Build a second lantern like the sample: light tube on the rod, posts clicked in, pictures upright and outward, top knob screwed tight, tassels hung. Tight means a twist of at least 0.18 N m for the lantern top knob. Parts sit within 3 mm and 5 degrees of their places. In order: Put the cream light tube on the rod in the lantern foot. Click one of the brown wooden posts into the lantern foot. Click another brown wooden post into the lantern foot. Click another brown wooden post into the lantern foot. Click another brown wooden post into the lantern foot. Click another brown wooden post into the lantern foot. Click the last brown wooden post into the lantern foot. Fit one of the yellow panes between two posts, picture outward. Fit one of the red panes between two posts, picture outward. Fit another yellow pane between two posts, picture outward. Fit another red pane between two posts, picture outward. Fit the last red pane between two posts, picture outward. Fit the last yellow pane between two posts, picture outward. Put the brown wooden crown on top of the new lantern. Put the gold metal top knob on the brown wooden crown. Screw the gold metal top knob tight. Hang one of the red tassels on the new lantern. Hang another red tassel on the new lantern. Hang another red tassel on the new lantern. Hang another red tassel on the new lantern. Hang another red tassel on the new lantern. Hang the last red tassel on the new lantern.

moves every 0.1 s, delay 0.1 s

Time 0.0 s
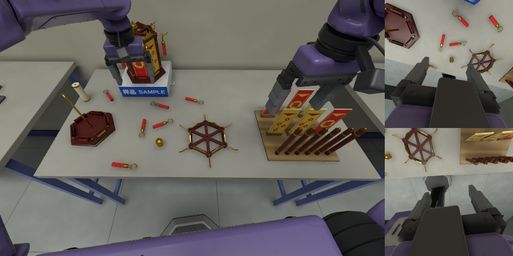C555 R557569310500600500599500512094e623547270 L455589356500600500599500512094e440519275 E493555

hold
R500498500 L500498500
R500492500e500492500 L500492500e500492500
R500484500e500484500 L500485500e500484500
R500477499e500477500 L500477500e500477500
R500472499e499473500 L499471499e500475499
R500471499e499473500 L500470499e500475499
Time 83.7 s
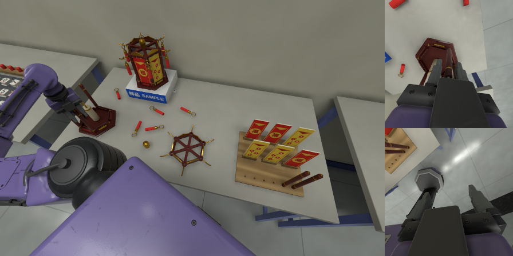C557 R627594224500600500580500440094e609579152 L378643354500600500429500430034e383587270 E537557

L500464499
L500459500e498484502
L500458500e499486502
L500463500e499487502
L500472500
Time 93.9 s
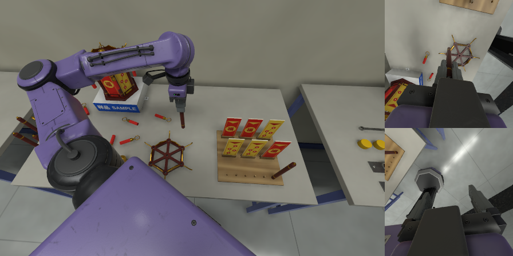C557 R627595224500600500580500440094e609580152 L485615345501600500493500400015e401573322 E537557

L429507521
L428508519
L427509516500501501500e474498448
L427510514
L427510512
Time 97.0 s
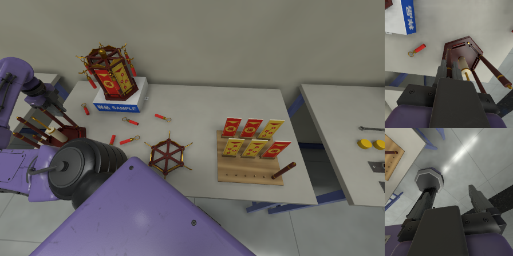C557 R627595224500600500580500440094e609580152 L356643358500600500491500400015e384588278 E537557

L500516500
L500511500
hold
L499504500
L499499500
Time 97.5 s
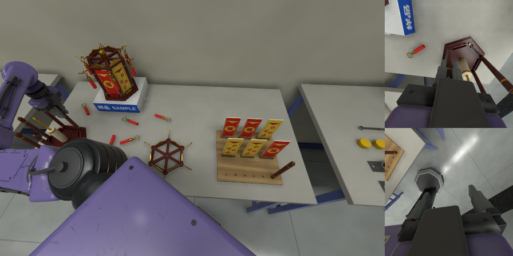C557 R627595224500600501580501440094e608580153 L356645359499600500491500400015e383589280 E537557

L499497500
hold
hold
L500499500
L500500500500500500519
L500501500
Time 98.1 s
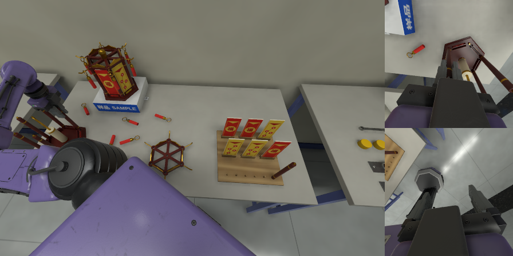C557 R627595224500600500580500440094e609580152 L356645358500600500491500400015e384589278 E537557

hold
hold
L500498500
L500487500e500499499
L501474500e499494499
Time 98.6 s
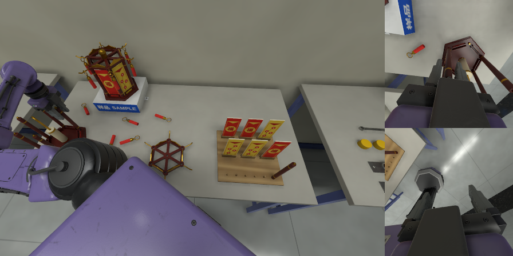C557 R627595224500600500580500440094e609580152 L356645358500600500491500400034e384589278 E537557

L502463499e498489498
L504459499500500500503e497485500
L514464498
L526471498
L543474496
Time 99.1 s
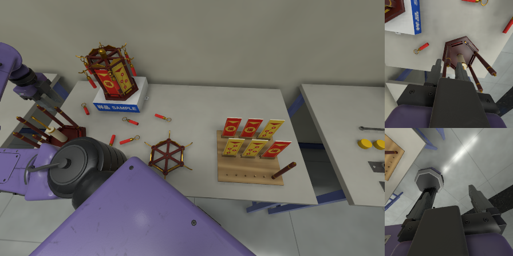C557 R627594224500600500580500440094e609580153 L360628358500600501491501400037e383584278 E537557

L556474495
L566475495
L570479497e499484497
L573486499
L575493501499499499500
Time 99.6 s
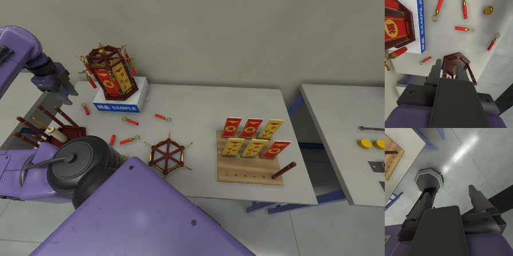C557 R627594224500600500580500440094e609580153 L387617356499600501491501400037e382576273 E537557

L575497501
L575498500
L576498498
L576498496
L576499495
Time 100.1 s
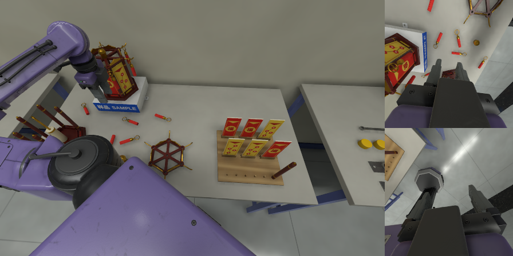C557 R627594224500600500580500440094e609580153 L426615356499600500492500400037e383569284 E537557

L575499493
L576500491
L575500489500499499500
L575501487
L574500486
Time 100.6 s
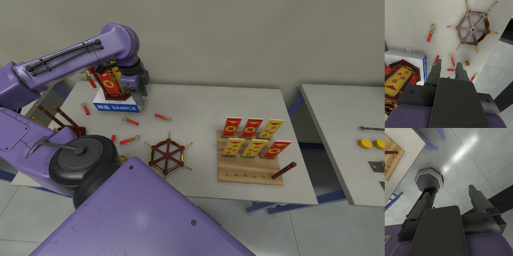C557 R627594224500600500580500440094e609580152 L460615351499600500493500400037e391568306 E537557

L574501484
L574501482
L573501479
L573501478
L572502476
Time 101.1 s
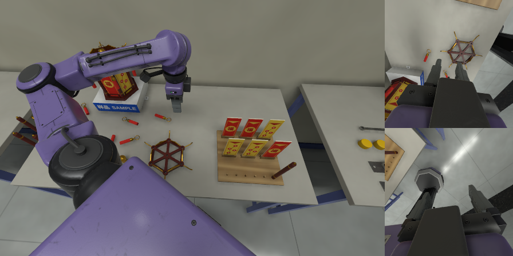C557 R627594224500600500580500440094e609580152 L491615344499600500493500400037e407575328 E537557

L571502475
L570503473500499499500e572506527
L570503472e574506520
L569504470e574503513
L568504469e573501506
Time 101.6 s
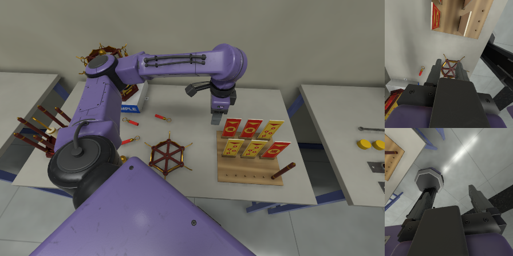C557 R627595224500600500580500440094e609580152 L524618332499600500493500400037e440579344 E537557

L568503468e572501499
L568503466e572500492
L567504465e571500485
L566506464e568500479
L565510464e564505473
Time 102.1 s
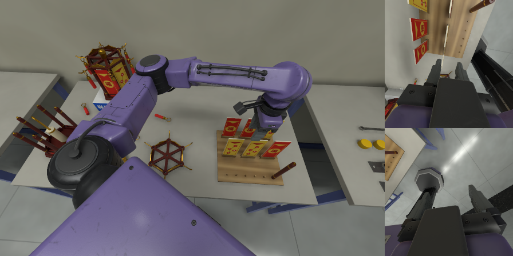C557 R627595224500600500580500440094e609580152 L555618316499600500494500400037e474578343 E537557

L563515465e562507467
L559522468501499499500e556511463
L554526471e546515462
L542525478
L530520485
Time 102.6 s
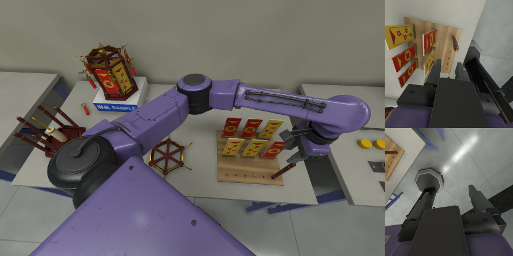C557 R627595224500600500580500440094e609580153 L585628300498600500494500400037e506583324 E537557

L516512493
L507505498
hold
hold
hold
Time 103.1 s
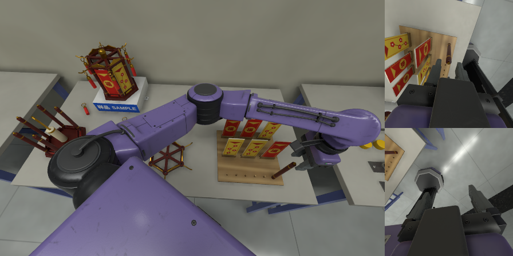C557 R627594224500600500580500440094e609580152 L589631298500600500494500400037e509584320 E537557

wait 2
L499510500
L499521500499500499500
L499530500e497519499
L499531500e497520498
L499529500e498518497
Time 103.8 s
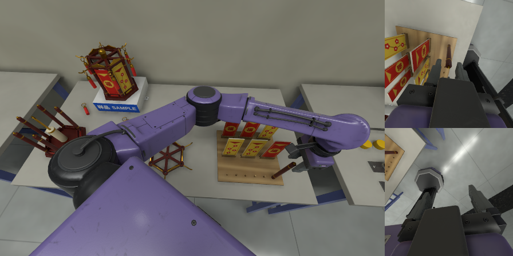C557 R627594224500600500580500440094e609580153 L589638298500600500494500400037e508587321 E537557

L500523500e499513497
L500514500
hold
hold
hold
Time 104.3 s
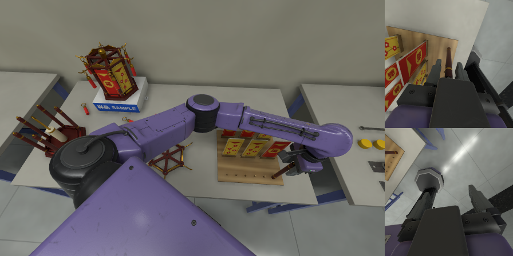C557 R627594224500600500580500440094e609580153 L589647298500600500494500400037e507593320 E537557

L499500500500500500463
hold
hold
hold
L500494500
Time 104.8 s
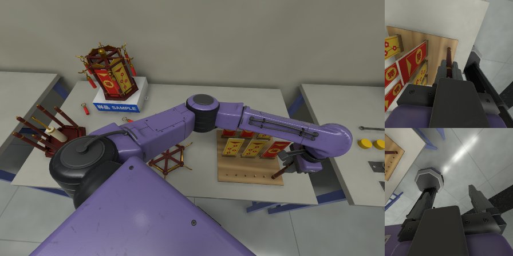C557 R627594224500600500580500440094e609580153 L589647298500600500494500400015e507593320 E537557

L500484500
L500470500
L500456500e503479503
L500448500e505473502
L500445500e503470502
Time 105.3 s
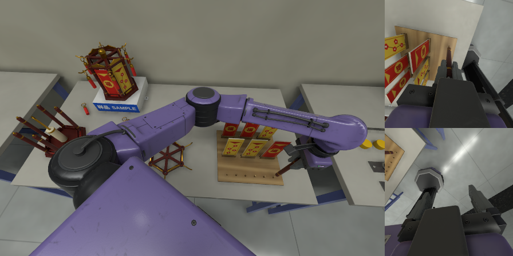C557 R627595224500600500580500440094e609580152 L589635298501600500494500400015e508587321 E537557

L500451500e505470500
L500462500e503478499
L500476500
L500488500
hold
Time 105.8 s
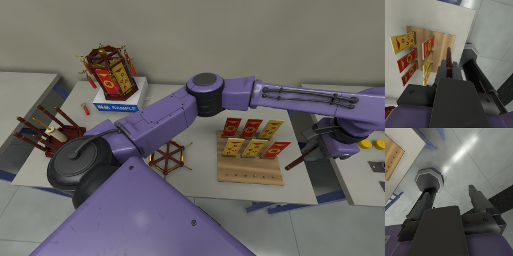C557 R627595224500600500580500440094e609580153 L589616298500600500494500400015e509576321 E537557

hold
hold
B498500505
B492500520
L499500501 B485499538
R497499501 L497499501 B480499551
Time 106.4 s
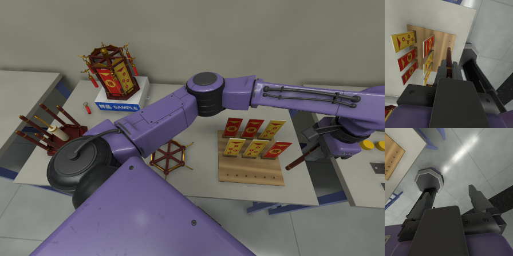C557 R627595224500600500580500440094e608580152 L589616298500600500494500400015e508575321 E537557

R496498501 B479499551
B483499542
B491500524
L503501499
R504502499
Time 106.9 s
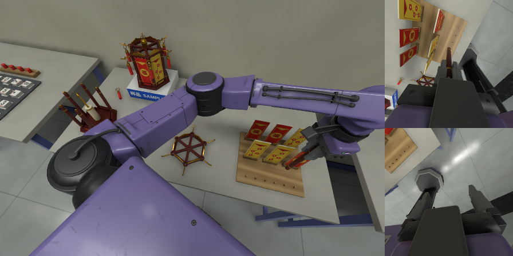C557 R627594225500600500580500440094e611580153 L589616298501600500494500400015e510576322 E537557

L502501500
hold
hold
hold
hold
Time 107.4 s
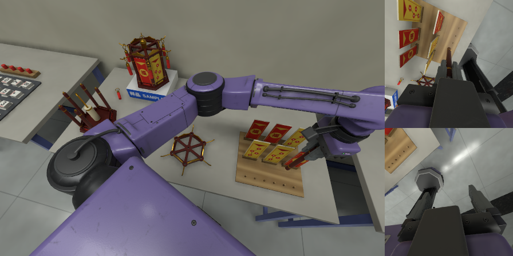C557 R627595224500600500580500440094e609580152 L589616298500600500494500400015e509575321 E537557

L499500501
L487500506
L472499513
L455499522500499500500e462503534
L443500527e451504538
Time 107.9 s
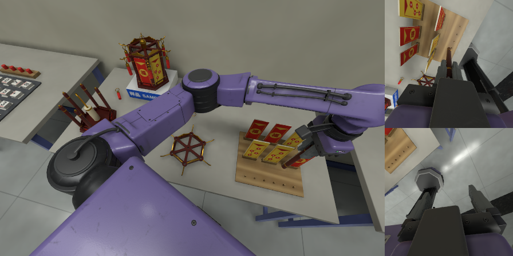C557 R627595224500600500580500440094e608580153 L584616300501600500494500400015e505575326 E537557

L436501531500498501500e441504538
L433501531e437502533
L431501532e431503528
L430501532499499502500e430503521
L430501532e429502514
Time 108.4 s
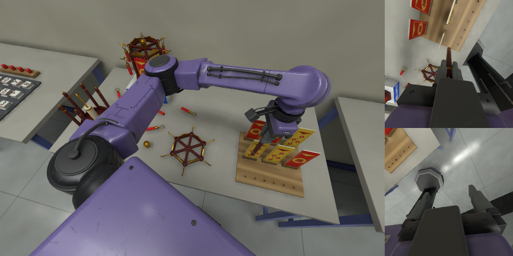C557 R627595224500600500580500440094e609580152 L556616313502600500496500400015e478577342 E537557

L431501532500498501500e426502507
L431502532e424503500
L431502532e425502492
L431502531500499502500e425500485
L431502532e428497478
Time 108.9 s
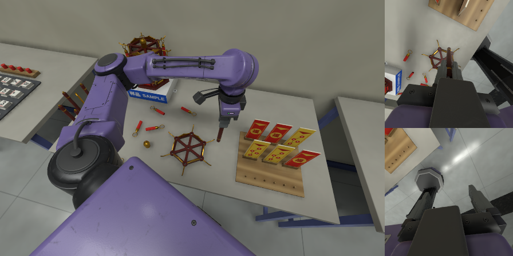C557 R627594224500600500580500440094e609580152 L521617330501600500498500400015e435579343 E537557

L431505532500498501500
L431506531
L431506530
L430507529500499501500
L429509526500498501500e452480448
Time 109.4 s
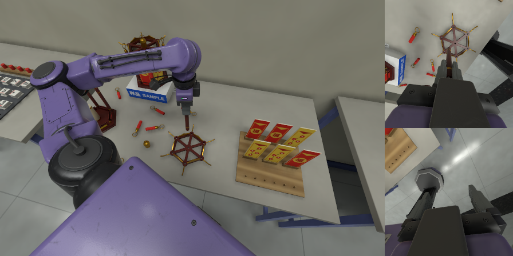C557 R627594224500600500580500440094e609579152 L492618343501600500500500400015e409575330 E537557

L429510524
L429510522
L429510521500499501500
L429510519500498501500
L428511518
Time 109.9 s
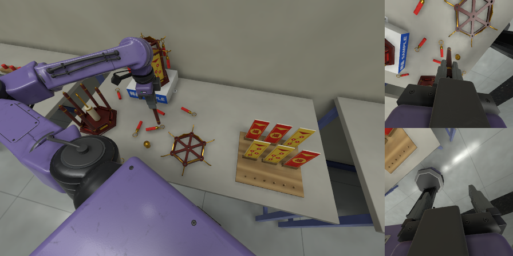C557 R627595224500600500580500440094e609580152 L459624354501600500502500400015e390568306 E537557

L428512517501498501500
L428511516
L428511515500498500500
L428511515
L431512514500499501500
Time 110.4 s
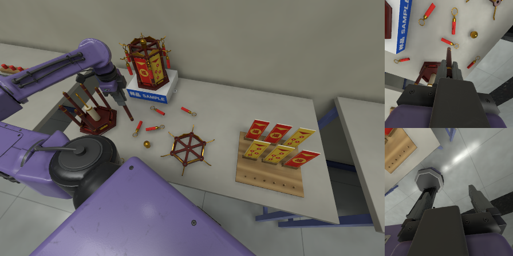C557 R627595224500600500580500440094e609580152 L425629362500600500505500400015e384567289 E537557

L435511512501499501500
L447510510501499501500
L459509508
L476514505500499501500
L489518503
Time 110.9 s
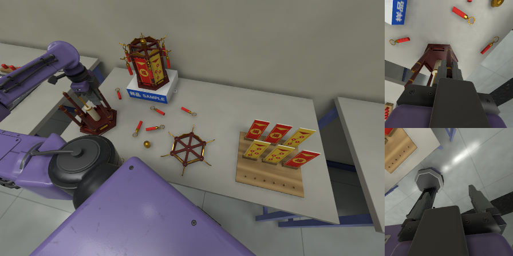C557 R627595224500600500580500440094e609580152 L397634367501600500507500400015e383569285 E537557

L497514502
hold
L500501500
hold
hold
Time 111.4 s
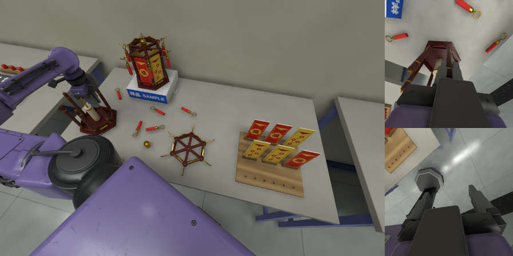C557 R627595224500600500580500440094e609580152 L394639368500600500508500400015e383571286 E537557

L500504500
L500509500
L500513500
L500514500
L500515500
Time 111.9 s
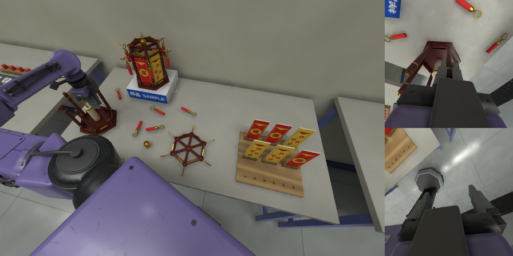C557 R627595224500600500580500440094e609580152 L394642368500600500508500400015e383571286 E537557

L500515500
L501511500
L500510500
L500504500
L500499500
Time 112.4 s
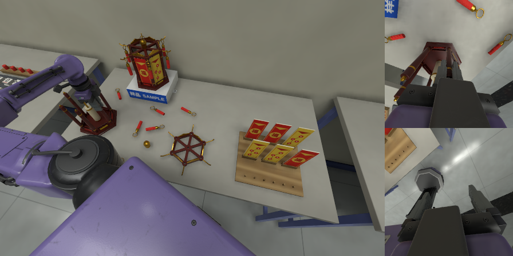C557 R627595224500600501580501440094e608580153 L393645369499600501508501400015e383572288 E537557

L500497500
hold
hold
L500498500
L500500500500500500519
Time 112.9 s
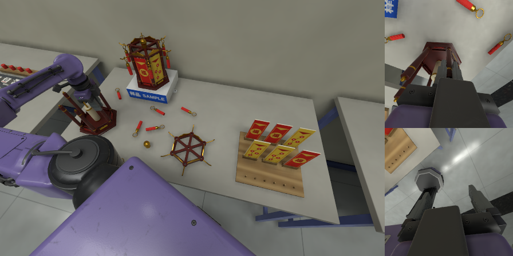C557 R627594224500600500580500440094e609580152 L394645368500600500508500400015e384571286 E537557

hold
hold
hold
L500498500
L500488499
L500476499
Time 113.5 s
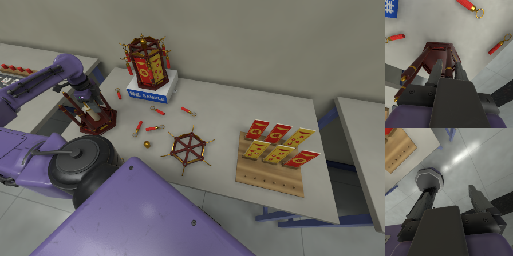C557 R627595224500600500580500440094e609580152 L394645368500600500508500400034e384571287 E537557

L501465499
L502461499500501500492
L507466499
L515474498500502500500
L530479496500503500500
